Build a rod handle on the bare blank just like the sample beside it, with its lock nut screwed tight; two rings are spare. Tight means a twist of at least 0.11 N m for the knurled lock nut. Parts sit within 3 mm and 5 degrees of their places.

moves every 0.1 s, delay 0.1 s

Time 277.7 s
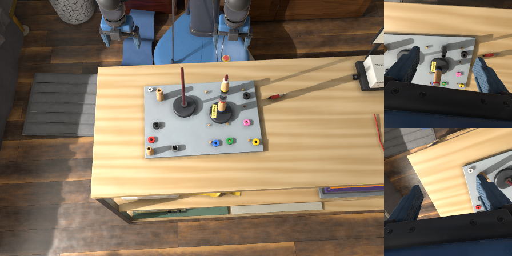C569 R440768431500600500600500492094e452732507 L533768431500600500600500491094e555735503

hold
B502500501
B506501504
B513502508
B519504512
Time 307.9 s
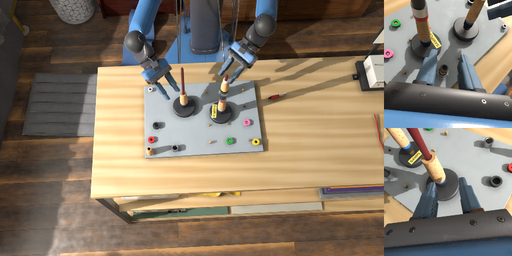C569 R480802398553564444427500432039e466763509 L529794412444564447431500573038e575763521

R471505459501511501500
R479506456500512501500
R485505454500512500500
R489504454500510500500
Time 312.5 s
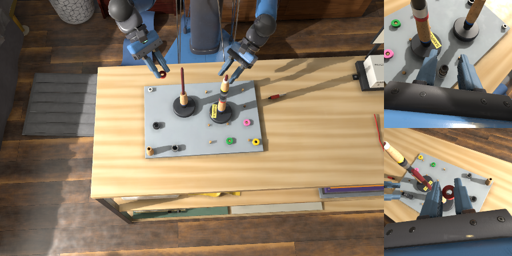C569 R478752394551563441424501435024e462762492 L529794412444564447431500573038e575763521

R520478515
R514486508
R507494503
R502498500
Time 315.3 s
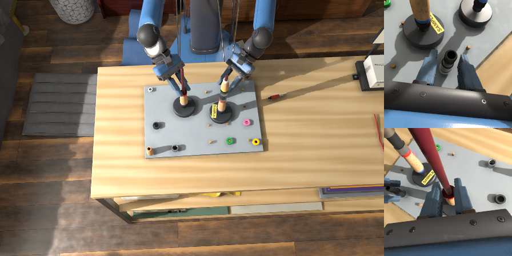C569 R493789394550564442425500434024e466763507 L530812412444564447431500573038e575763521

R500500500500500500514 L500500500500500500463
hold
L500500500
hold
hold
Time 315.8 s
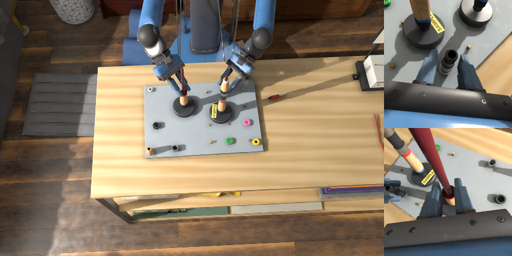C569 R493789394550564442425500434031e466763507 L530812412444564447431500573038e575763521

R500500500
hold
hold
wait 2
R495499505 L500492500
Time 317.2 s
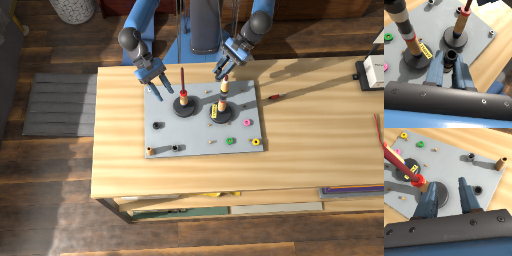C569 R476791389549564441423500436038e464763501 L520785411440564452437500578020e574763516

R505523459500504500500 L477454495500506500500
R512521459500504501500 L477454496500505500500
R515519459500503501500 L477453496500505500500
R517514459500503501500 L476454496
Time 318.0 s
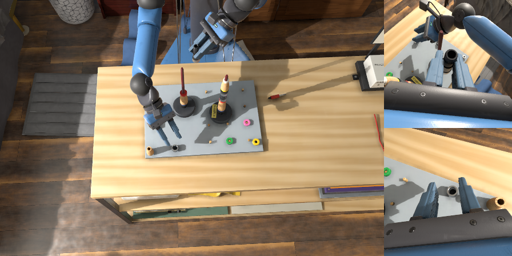C569 R484806354544564437418501443038e463755470 L500745407435565460448500585020e562758487

L488481501
L494491500
hold
R501500500
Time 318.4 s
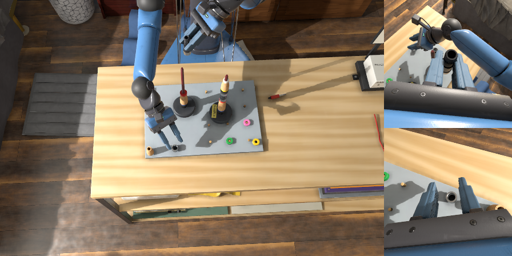C569 R485806352544564437418500443038e463754467 L494736407435565460448500585020e557755480

hold
hold
hold
hold
hold
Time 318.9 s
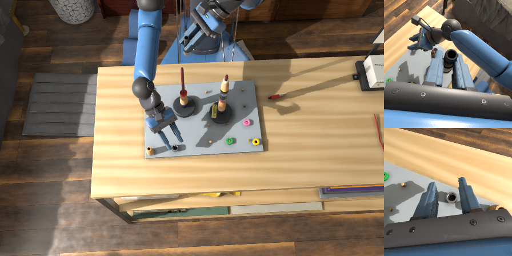C569 R485806352544564437418500443038e463754467 L494736407435565460448500585020e557755480

hold
L498501494
L495501487
L493501481
L493500479
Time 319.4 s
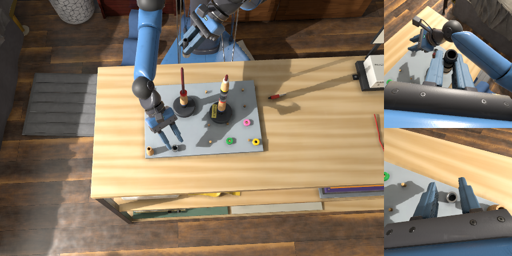C569 R485806352544564437418500443038e463754467 L493736404435565460448500585020e556754479

L494501481
L495503485
R500499501 L497505491
L499506496
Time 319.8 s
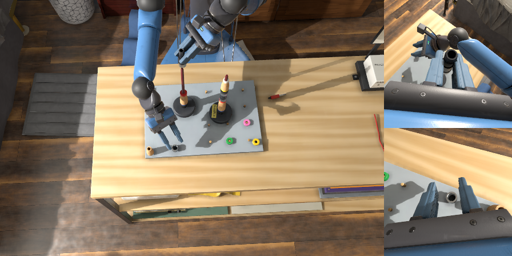C569 R485806352544564437418500443038e463754467 L490737396435565460448500585020e554752474

L500510499
L500515501
L500522501
L500528500
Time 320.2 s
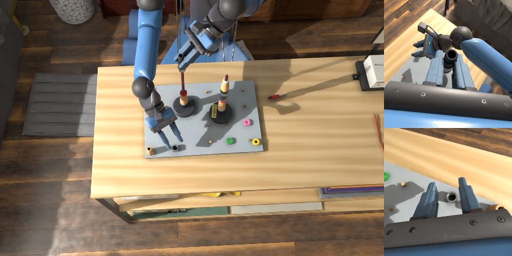C569 R485806352544564437418500443038e463754467 L490742395435565460448500585020e555753475

L500535500
L500540501
L500542501
R500502500 L499542500
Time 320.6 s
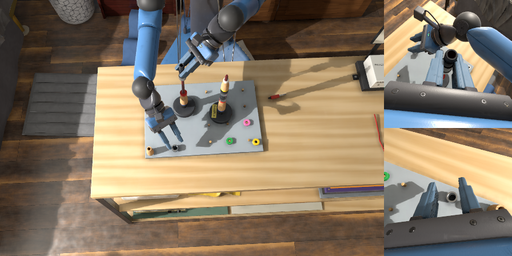C569 R485806352544564437418500443038e463754467 L490757395435565460448500585020e558756482

R500510500 L500540500
R500519499 L500537501
R500523499 L500529500
R500522500 L499520500
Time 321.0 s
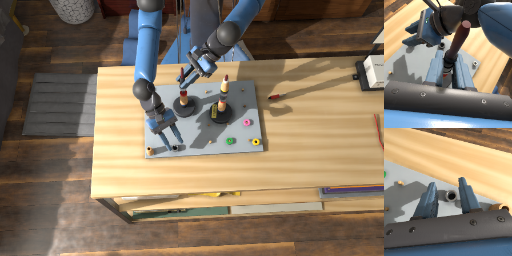C569 R485810352544564437418500443038e463753466 L490775395435565460448500585020e561759488

R500516501 L500511500
R499509500 L500505500
L499502500
R500501501
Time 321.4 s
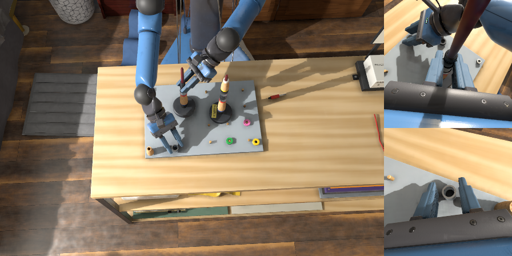C569 R485817351544564437418500443038e463752463 L490781395435565460448500585020e562759489

hold
R500500500500501500462 L500500500500500500517
hold
hold
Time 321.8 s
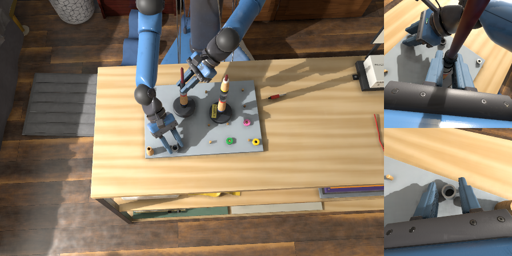C569 R485818352544564437418500443038e463752463 L490781395435564460448500585020e562759489

hold
L500500501
hold
L500500500
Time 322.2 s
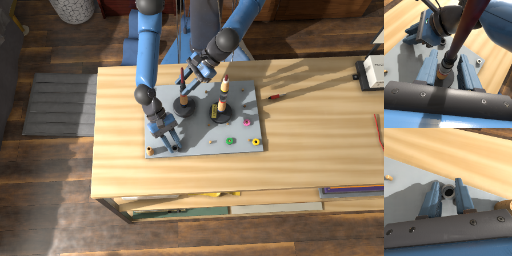C569 R485818351543564437417500444024e463752464 L489781395435564460448500585037e562759489

hold
hold
hold
R500492500 L506499504
R500483502 L513498509
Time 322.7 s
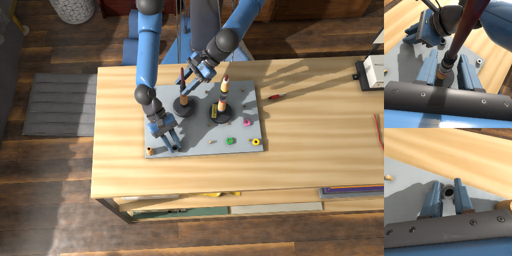C569 R485817351544564437417500444024e463752464 L490781395435564460448500585037e562759489

R498471507500499499500 L523496517
R496460514500498498500 L531493524499499501500
R492456521499497497500 L532490530498496502500
R489457527499497497500 L529487534497495504500
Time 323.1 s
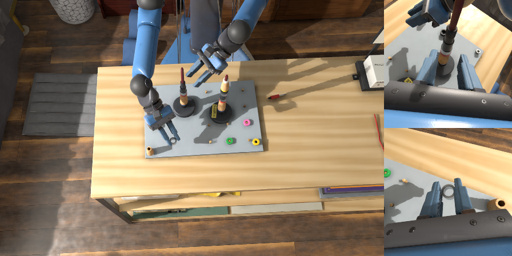C569 R483803355546563437418502442024e463755470 L501779403435563458446500584037e567762497

R487458529499497497500 L526485535497495504500
R487459529499496497500 L522485533498495503500
R489459529499495497500 L515488524499496503500
R492458530499495498500 L509492515499498502500
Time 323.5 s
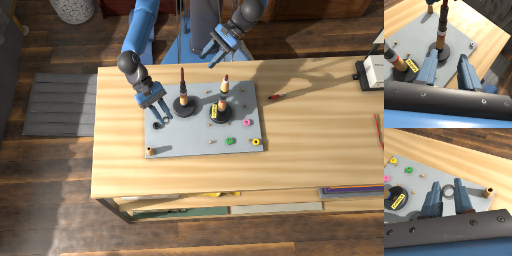C569 R478785368551560439421504438024e462759481 L511773418435558451440500580037e574763516

R495459530500496500500 L504496507
R498459531500496501500
R502459532500496501500
R505460533501497502500
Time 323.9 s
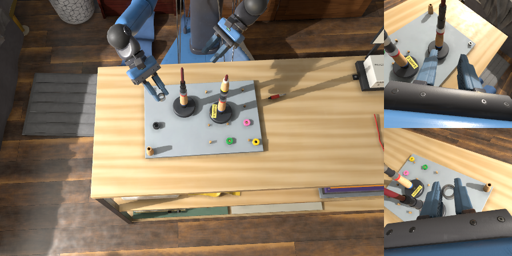C569 R475767382554560441425503434024e461761488 L513771420435557450439500579037e576763521

R509461532501498503500
R514463532501499503500
R518465529501500502500
R521468524501501502500
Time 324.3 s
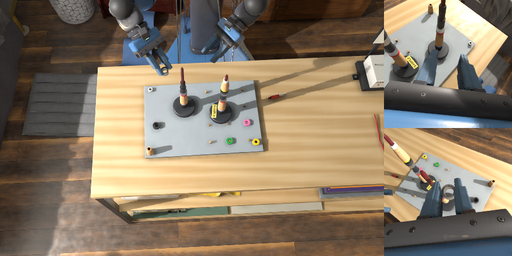C569 R480750396552563442426500433024e462762492 L513771420435557450439500579037e576763521

R519476514501501501500
R514485505
R508493500500500500500
hold
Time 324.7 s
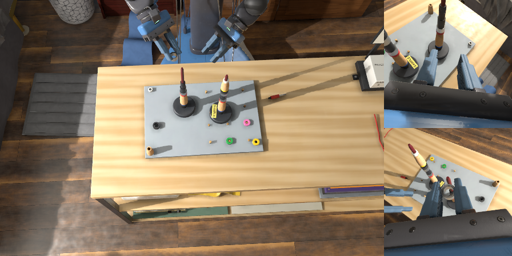C569 R487741401550564442425500434024e464762490 L513771420435557450439500579037e576763521

R500500500
hold
R501500500
R505501494
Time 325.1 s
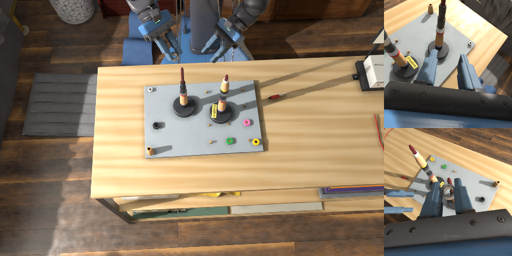C569 R487741401550564442425500434024e464762490 L513771420435557450439500579037e576763521

R509502488
R512503486
R512504486 L500500500
R508508491
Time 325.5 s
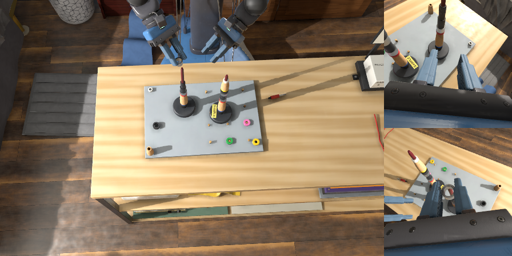C569 R491742396550564442425500434024e465761487 L513771420435557450439500579037e576763521

R503513496
R501520499
R500528500
R500535501
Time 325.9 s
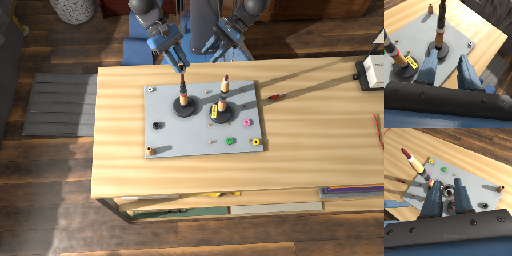C569 R493750394550564442425500434024e465762490 L513771420435557450439500579037e576763521

R499538501
R500531500
R500522500
R500515500
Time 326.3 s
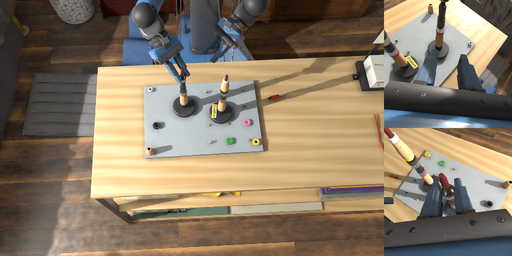C569 R493764394550564442425500434024e465763499 L513771420435557450439500579037e576763521

R500511500
R500513501
R500515501
R500514500
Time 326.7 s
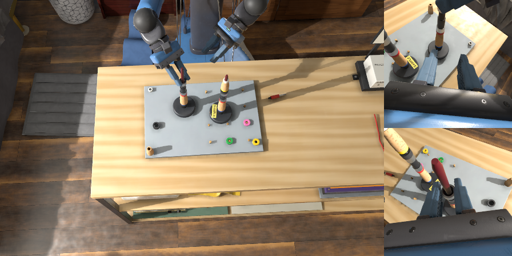C569 R493770395550564442425500434024e466763502 L513771420435557450439500579037e576763521

R500513500
R500509500
R500504500500500500516
R500501500
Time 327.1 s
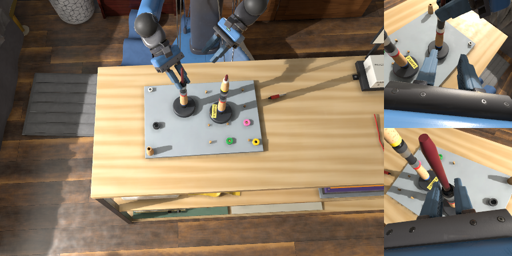C569 R493775394550564442425500434024e466763504 L513771420435557450439500579037e576763521

hold
hold
hold
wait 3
R495499506
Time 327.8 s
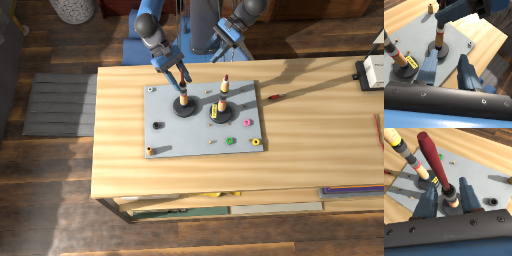C569 R493775394550564442425500434040e466763504 L513771420435557450439500579037e576763521

R489499511
R480500516
R471503516500501500500
R467512502500503499500
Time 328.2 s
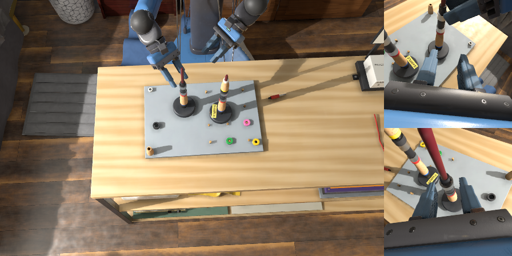C569 R488775398550564442425500434040e466763508 L513771420435557450439500579037e576763521

R468522485500505499500
R472529475500506499500
R478532471500507500500
R484534469500507500500
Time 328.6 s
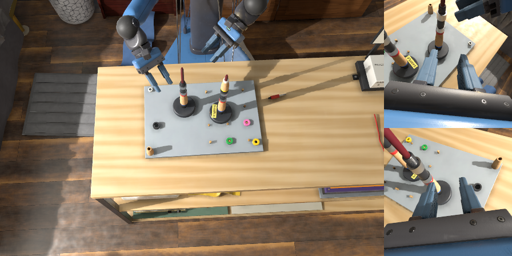C569 R474784395548563439421501439040e465763506 L513771421435557450439500579037e576763521

R488534469500508500500
R491533469500508501500
R493530471500508502500
R494523478500506502500
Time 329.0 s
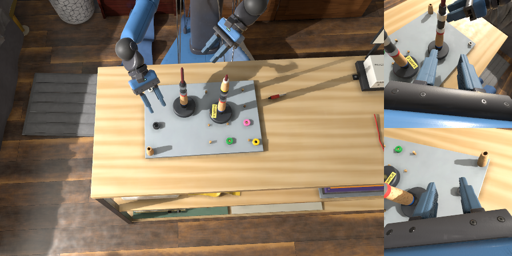C569 R469799381541563434415501448040e463763497 L513771420435557450439500579037e576763521

R495515487500503501500
R497506494
hold
R500499500
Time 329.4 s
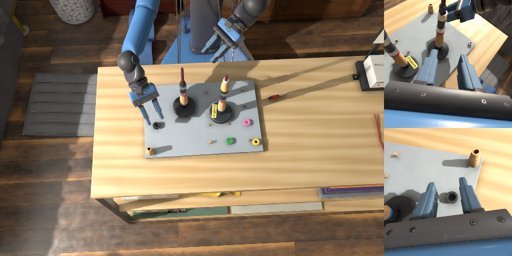C569 R466806374536564432412500453040e462762492 L513771420435557450439500579037e576763521

hold
R500502500
R500511499
R500520499
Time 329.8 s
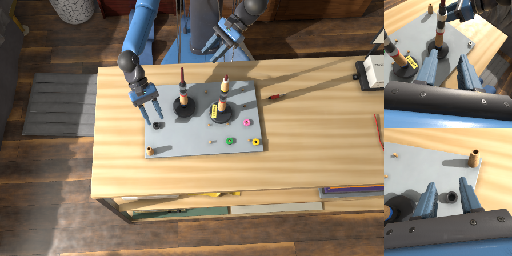C569 R466806374536564432412500453040e462762492 L513771420435557450439500579037e576763521

R501523499
R500521500500501500500
R500516501
R500509501
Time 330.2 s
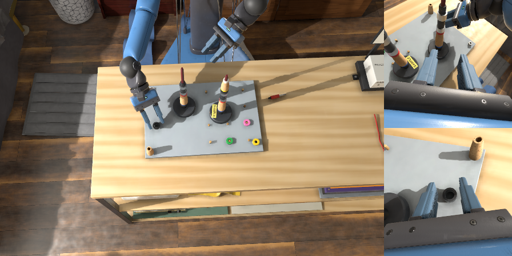C569 R466815374536564432412500453040e462762490 L513771420435557450439500579037e576763521

R500504500
hold
hold
R500499500501500500460
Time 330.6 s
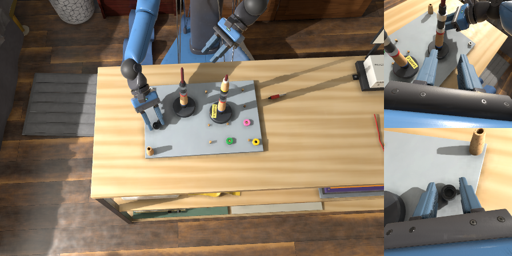C569 R466818374536564432411500454040e462761490 L513771420435557450439500579037e576763521

hold
R500500500
hold
hold
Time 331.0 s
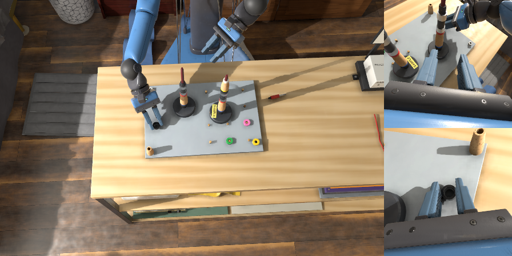C569 R466818374536565433411500454026e462761490 L513771420435557450439500579037e576763521

hold
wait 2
R500493500
R501483501
R503469502499499500500
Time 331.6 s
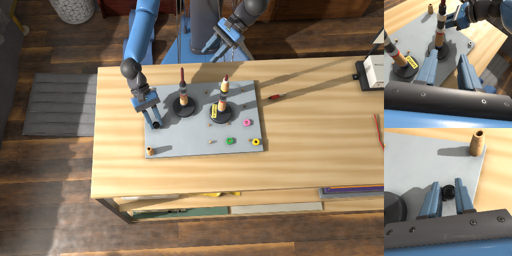C569 R466816374535565432411500454025e462762490 L513771420435557450439500579037e576763521

R506459504499498499500
R509453508499497498500
R510451513499497498500
R511452517500496498500
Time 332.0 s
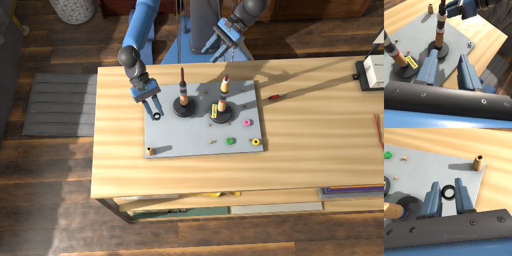C569 R469798377538563433413501451025e463762494 L513771420435557450439500579037e576763521

R511453520500494497500
R509454522499493498500
R508454522499493499500
R509454522500493499500
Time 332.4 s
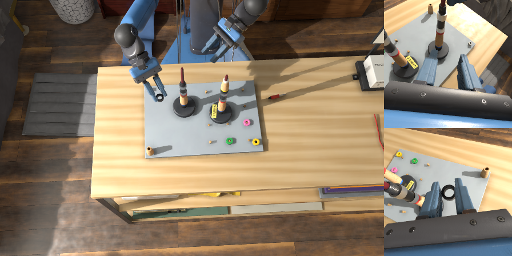C569 R473777386545562435417502444025e464763498 L513771420435557450439500579037e576763521

R511453521500492500500
R514454520501493501500
R517455518501494502500
R520457517501496502500
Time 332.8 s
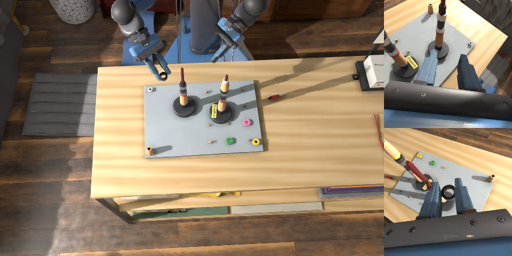C569 R478757395550563440423502437025e463763497 L513771420435557450439500579037e576763521

R521462515501498502500
R518472510
R513483505
R507492502
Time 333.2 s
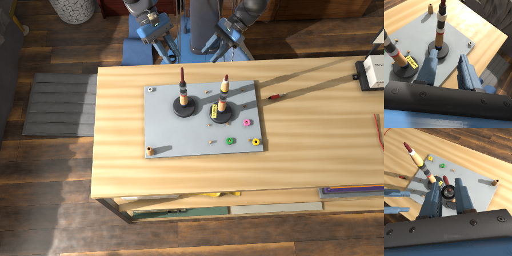C569 R486743401550564442424500435025e464762491 L513771420435557450439500579037e576763521

hold
hold
R505501494
R510502488
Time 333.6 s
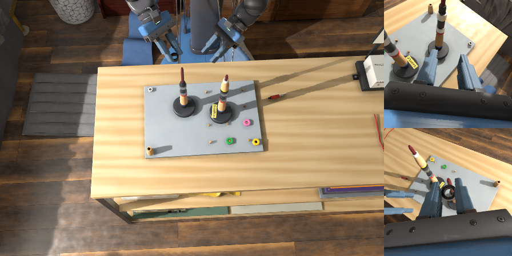C569 R487742401550564442424501435025e464762490 L513771420435557450439500579037e576763521

R513503486
R512504486
R508508491
R503513496
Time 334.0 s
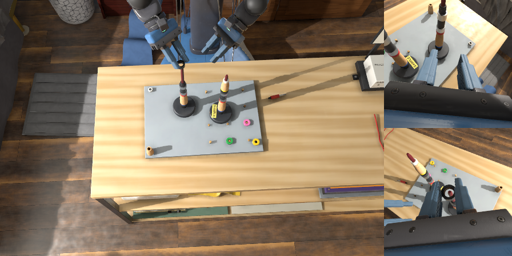C569 R493744395550564442424500434025e465761487 L513771420435557450439500579037e576763521

R501521499
R500528501
R500535501
R500537500
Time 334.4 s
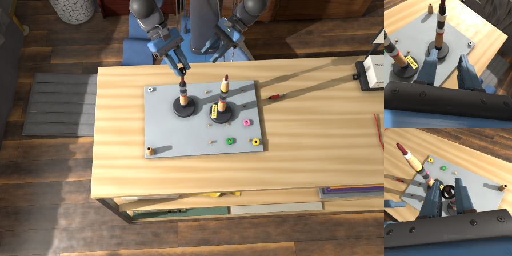C569 R493754394551564442425501434025e465762492 L513771420435557450439500579037e576763521

R500531500
R499523500
R499517501
R500513501
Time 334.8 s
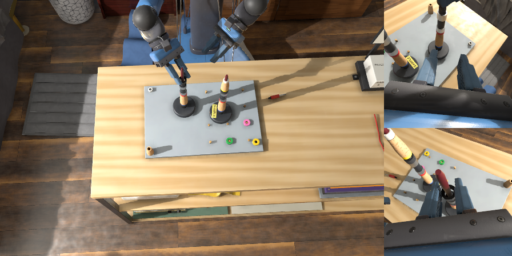C569 R493767394550564442424501435025e466763500 L513771420435557450439500579037e576763521

R500509500
R500505500500500501514
R500502500500500500513
R500501500500500500500
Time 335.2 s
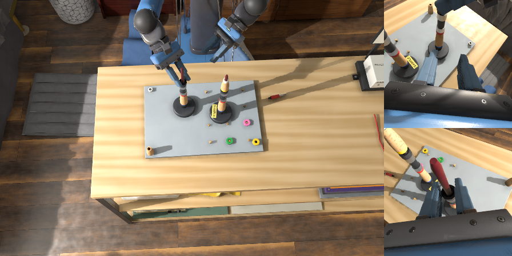C569 R493770394550564442424500434025e466763502 L513771420435557450439500579037e576763521

hold
hold
hold
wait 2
R496499504
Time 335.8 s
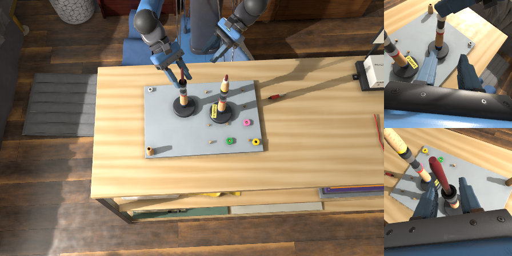C569 R493771394550564442424500434038e466763502 L513771420435557450439500579037e576763521

R492498510
R486497517
R482497521
R486496517
